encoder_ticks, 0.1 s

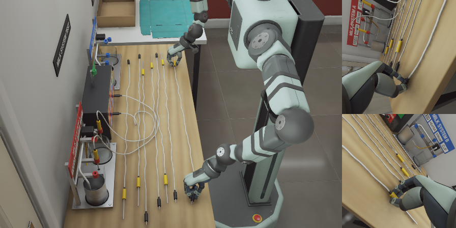R joints 102 59 -10 123 -41 42 -81, 311 -355 12, 0 -2 -100, 100 -5 0, 8, tips 13 28 104, 20 48 106, 5 48 106, -8 36 47. L joints 46 90 65 119 -26 39 -120, 308 424 12, 5 33 -94, -99 12 -2, 1, tips 11 -28 104, 14 -46 105, 6 -37 55, -9 -32 50. Torso joints 834. Base. Camera 437 1113 1039, -6 -73 -68, -100 7 1
3208,2715,1933,3445,1580,2528,1129,8,13,28,104,20,48,106,5,48,106,-8,36,47,2568,3067,2785,3407,1755,2486,683,1,11,-28,104,14,-46,105,6,-37,55,-9,-32,50,834,0,0,2048

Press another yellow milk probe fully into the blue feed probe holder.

3206,2713,1934,3444,1584,2527,1133,0,14,46,98,18,41,103,5,40,102,-8,36,47,2568,3066,2785,3405,1756,2486,685,0,16,-47,97,17,-29,97,6,-37,55,-9,-32,49,833,0,0,2048
